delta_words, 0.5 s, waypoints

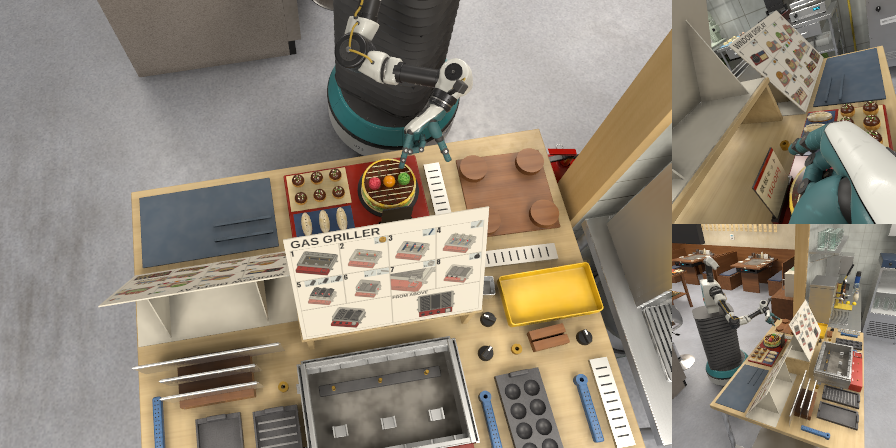R 192 1346 705, 13 55 -83, -99 0 -15, 72, tips 15 -12 123, 15 106 124, 6 44 74, -10 40 66, -22 39 59. Base. Camera 1538, -2 93 37, 100 2 0

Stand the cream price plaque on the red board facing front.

R right 2 down 1 tipaway 0 close 1t500500500i500500500m500500500r500500500l500500499 B499500500
